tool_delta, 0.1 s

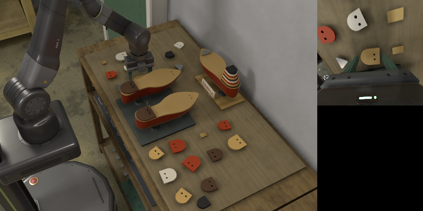R -75 1033 1046, 0 100 0, 95 0 32, 71. Base. Camera 1919, 0 76 66, 100 0 0

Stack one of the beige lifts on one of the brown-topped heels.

R500500505500500500476 B500500500
